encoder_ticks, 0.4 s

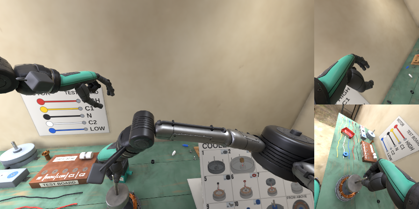R joints 90 26 -79 116 70 -69 33, 384 98 1033, 0 -1 -100, 52 85 -1, 0, tips 15 36 125, 16 56 126, 7 45 63, -10 43 56, -22 42 51. L joints 84 66 -51 119 78 -49 22, 521 137 1238, 46 -33 -83, -68 47 -56, 41, tips 15 -19 124, 23 -75 125, 6 -74 125, -10 -40 66, -22 -39 60. Torso joints 273. Base. Camera 138 -8 1365, 92 -9 -37, -9 -100 1
3067,2339,1153,3370,2839,1263,2427,0,15,36,125,16,56,126,7,45,63,-10,43,56,-22,42,51,3009,2803,1469,3404,2931,1485,2302,41,15,-19,124,23,-75,125,6,-74,125,-10,-40,66,-22,-39,60,273,0,0,2048

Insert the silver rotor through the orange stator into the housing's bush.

3051,2333,1141,3369,2824,1282,2418,0,18,66,111,22,26,110,7,45,63,-11,44,55,-21,41,52,3006,2804,1468,3406,2930,1488,2303,41,15,-18,124,23,-75,125,6,-75,125,-10,-40,66,-21,-39,60,275,0,0,2048
